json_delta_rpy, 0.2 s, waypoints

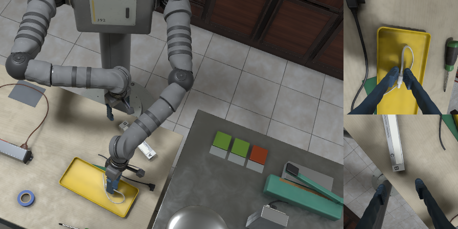R 431 25 113, 0 1 -100, 65 -76 -1, 69. L 735 6 32, 33 -15 -93, 78 -51 36, 11. Camera 1179 53 1616, -44 11 -89, 4 99 11

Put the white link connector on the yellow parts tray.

{"right": {"position": {"x": 0.2, "y": 0.0, "z": 0.0}, "rotation": {"roll": 0.1, "pitch": 0.0, "yaw": 0.1}}, "left": {"grip": 0.26}}
